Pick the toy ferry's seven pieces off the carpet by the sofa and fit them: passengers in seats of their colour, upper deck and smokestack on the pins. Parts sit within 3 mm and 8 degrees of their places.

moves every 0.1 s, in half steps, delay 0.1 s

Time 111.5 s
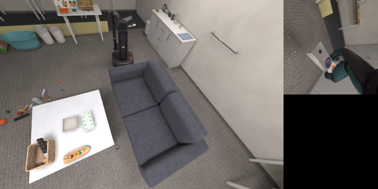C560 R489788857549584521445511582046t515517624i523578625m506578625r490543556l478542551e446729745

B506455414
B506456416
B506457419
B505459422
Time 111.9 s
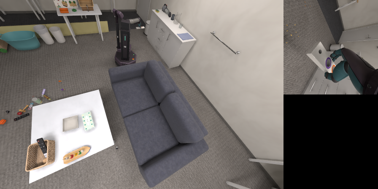C560 R538788847553584509466511594046t514517624i523578625m506578625r490543556l478542551e468729750

B505460424
B505462426
B506463430
B506465434
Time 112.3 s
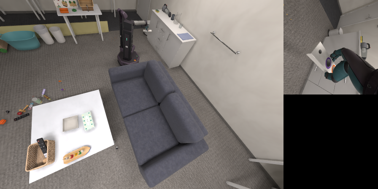C560 R582788826553584496490511599046t514517624i523578625m506578625r490543556l478542551e493729748

B505467438
Rt503534490 B504469441
B504471445
B505474449
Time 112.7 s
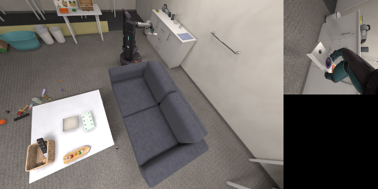C560 R607788807552584487506511599046t514517624i523578625m506578625r490543556l478542551e505729744

B505476453
B504478458
B503480463
B503483468
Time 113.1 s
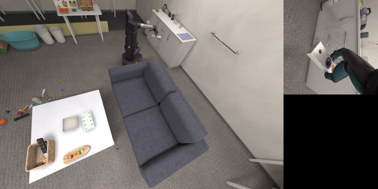C560 R628788785550584480521511597046t515517624i523578625m506578625r490543556l478542551e518729738

B503486472
B502488477
B501491482
B501493487
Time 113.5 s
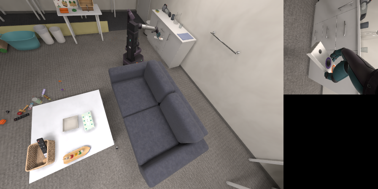C560 R637788773548584476528511595046t515517624i523578625m506578625r490543556l478542551e524729735

B501496492
hold
hold
hold
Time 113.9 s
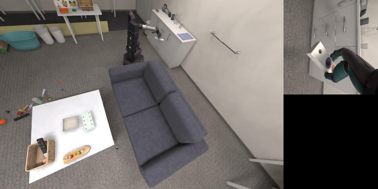C560 R639788770547584475530511595046t515517624i523578625m506578625r490543556l478542551e525729734

B502499498
B507497492
B514494483
B521491474
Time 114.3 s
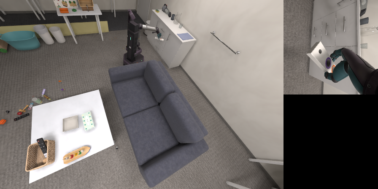C560 R640787769547584475531511595046t515517624i523578625m506578625r490543556l478542551e526729735

B528488466
B534484458
B540481450
B546478443
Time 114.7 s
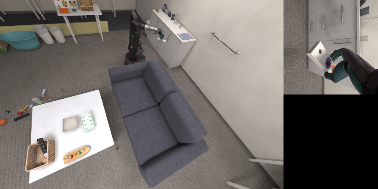C560 R655787762545584470539511591046t515517624i523578625m506578625r490543556l478542551e537729738

B551476438
B555474432
B559472427
B562470422
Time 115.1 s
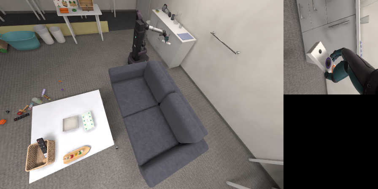C560 R680787744539584463554511583046t515517624i523578625m506578625r490543556l478542551e561729741

B565468419
B566466417
B567466415
B568466415
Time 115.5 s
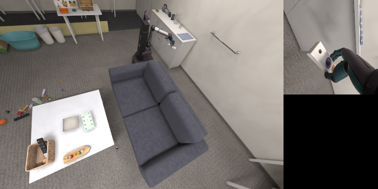C560 R708788715529584455572511568046t515517624i523578625m506578625r490543556l478542551e591729739

B568466415
B567466416
B565467418
B563469421
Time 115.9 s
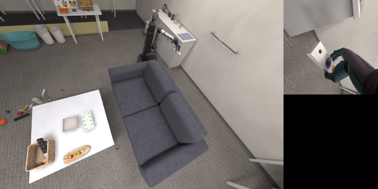C560 R732788673516584449588511546046t515517624i523578625m506578625r490543556l478542551e629729726

B560471425
B556473430
B552475436
B547478442
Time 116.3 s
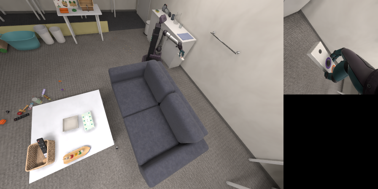C560 R741788641506584447595511529046t515517624i523578625m506578625r490543556l478542551e647729715

B542481448
B536484455
B530486463
B523489472
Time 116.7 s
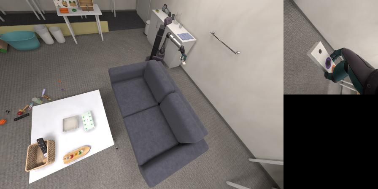C560 R744788612497584446598511513046t515517624i523578625m506578625r490543556l478542551e664729700

B516493480
B509497489
B504499496
B503499499
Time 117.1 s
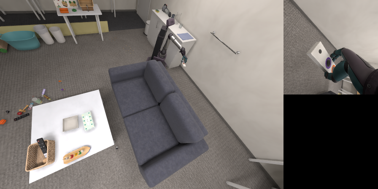C560 R744788603495584447599511508046t515517624i523578625m506578625r490543556l478542551e668729696

B505497499
B509495498
B513493497
B516491496
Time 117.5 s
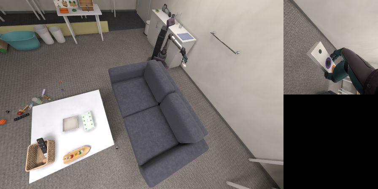C560 R745787601495584446599511508046t515517624i523578625m506578625r490543556l478542551e669729694

B519489496
B522488495
B526486494
B529484493
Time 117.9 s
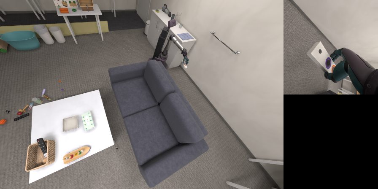C560 R749788594494584447599511507046t515517624i523578625m506578625r490543556l478542551e675729688

B532483493
B534481492
B537480491
B540478491
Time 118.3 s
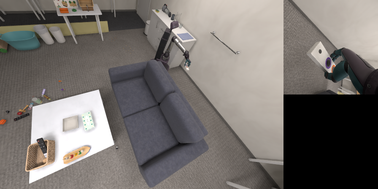C560 R757787581493584447599511505046t515517624i523578625m506578625r490543556l478542551e684729676

B543476490
B546475489
B548473489
B550472489
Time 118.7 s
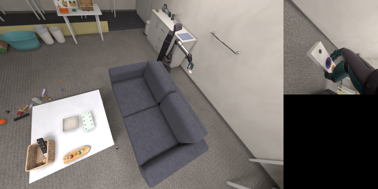C560 R766788563491584447599511502046t515517624i523578625m506578625r490543556l478542551e696729660

B552471488
B555470487
B557468486
B559467486
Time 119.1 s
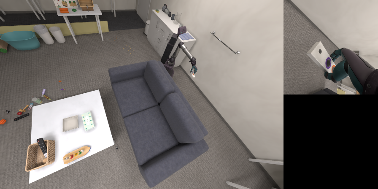C560 R777787541489584447599511498046t515517624i523578625m506578625r490543556l478542551e711729641

B560466486
B562466486
Rt503533490i500485497m500478492 B564465485
B565464484
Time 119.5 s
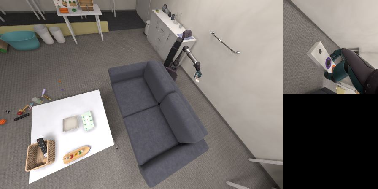C560 R789788515487584448599511494046t515517624i523578625m506578625r490543556l478542551e727729617

B566463484
B567462484
B569461484
B570461484
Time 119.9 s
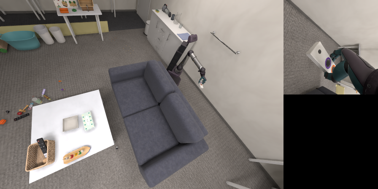C560 R801788485485584448599511490046t515517624i524577625m507577625r490543556l478542551e743729590

B570461484
B570461484
B570461483
B571460483
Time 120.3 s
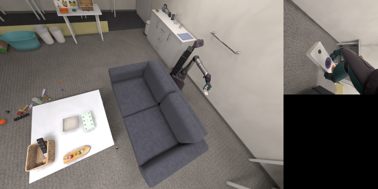C560 R812788453483584449598511485046t515517624i524577625m507577625r490543556l478542551e759729561

B571460483
B571460484
Rt503535490m498479493 B570461484
B569461484
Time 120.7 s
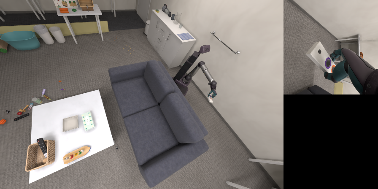C560 R821788420480584450597511480046t515517624i524577625m507577625r490543556l478542551e774729531

B569462484
B569462484
B568462484
B566462484
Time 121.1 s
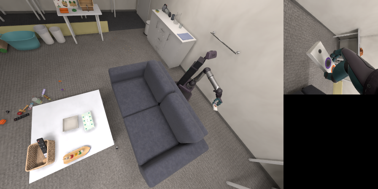C560 R829788388478584451596511476046t516517624i523578625m506577625r490543556l478542551e787729500

B565463485
B564465485
B563466485
B561466485
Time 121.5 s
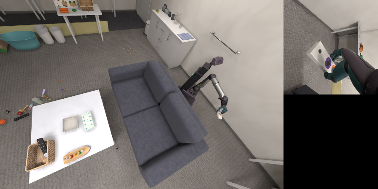C560 R836788354475584452595511471046t516517624i523578625m506577625r490543556l478542551e800729464

B559467486
B557468487
B555470488
B553471488
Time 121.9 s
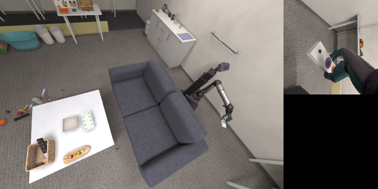C560 R840788326474584453594511468046t516517624i523578625m506577625r490543556l478542551e809729438

B550472488
B548473488
B546474489
B543476490
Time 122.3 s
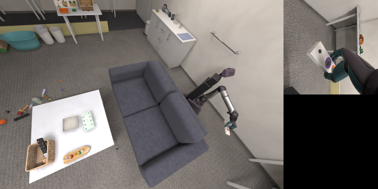C560 R842788305472584454593511465046t516517624i523578625m506577625r490543556l478542551e814729421

B540478491
Rt501535490 B538480491
B535481492
B532482493
